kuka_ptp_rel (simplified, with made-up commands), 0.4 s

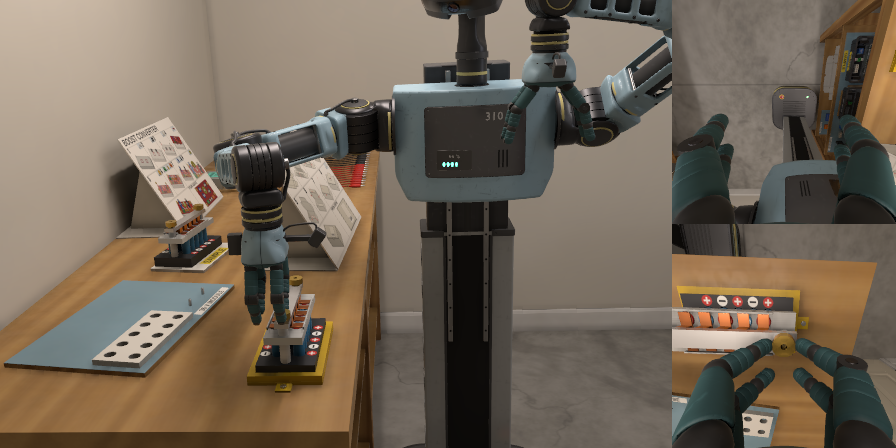R joints 79 52 -70 77 -99 99 -161, 549 -346 973, 0 0 -100, 100 6 0, 21, tips 19 -19 131, 19 19 131, -19 18 131, -19 -18 131. L joints 137 40 -92 116 -45 99 -11, 308 102 1187, 0 0 -100, 0 -100 0, 112, tips 19 66 131, 19 -66 131, -19 -66 131, -19 66 131. Torso joints 687. Base. Camera 1532 -133 1390, -96 -10 -28, -9 99 -5

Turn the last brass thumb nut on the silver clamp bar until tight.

R: PTP_REL {A1 -1.79, A2 1.62, A3 1.76, A4 4.18, A5 -0.15, A6 0.72, A7 41.61}
R: GRIP(2.7)
R: SET_thumb({thumb_x 0.0, thumb_y 11.6, thumb_z -5.0})
R: SET_index({index_x 0.0, index_y -17.8, index_z -8.1})
R: SET_middle({middle_x 0.0, middle_y -16.9, middle_z -7.4})
R: SET_ring({ring_x 0.0, ring_y 17.3, ring_z -8.3})
L: PTP_REL {A1 0.02, A2 0.06, A3 0.02, A4 0.06, A5 0.01, A6 0.00, A7 0.01}
